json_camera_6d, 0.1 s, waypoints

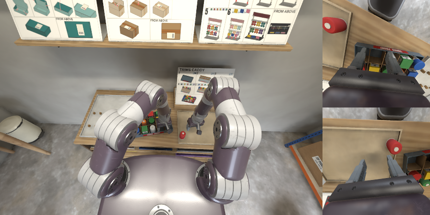R 222 144 895, -1 54 84, -98 14 -10, 60. L 14 148 892, -1 58 82, -98 14 -12, 57. Base. Camera 1757, 0 -57 -82
{"right": {"position": [0.222, 0.144, 0.895], "rotation": [0.174, 0.828, -0.533, -0.985, 0.142, -0.100], "gripper": 0.060}, "left": {"position": [0.014, 0.148, 0.892], "rotation": [0.183, 0.806, -0.564, -0.983, 0.141, -0.117], "gripper": 0.057}, "base": [0.000, 0.000, 0.000]}

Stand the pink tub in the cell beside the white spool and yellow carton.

{"right": {"position": [0.302, 0.158, 0.886], "rotation": [0.178, 0.835, -0.521, -0.984, 0.149, -0.098], "gripper": 0.060}, "left": {"position": [0.091, 0.154, 0.888], "rotation": [0.176, 0.807, -0.563, -0.984, 0.146, -0.098], "gripper": 0.057}, "base": [0.000, 0.001, 0.000]}
